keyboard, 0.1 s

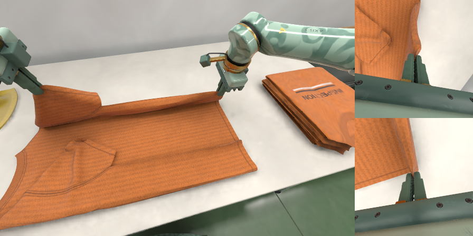R 153 357 398, -5 98 20, -20 -21 96, 4. L -355 250 290, -3 98 17, -19 -18 97, 3. Base. Head 0 52. Camera 1237, 0 79 62, 100 0 0

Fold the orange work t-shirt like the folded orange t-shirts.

R> d4 f1 w3 x4 L> d2 w7 e1 x3 B -5 -2 0.5
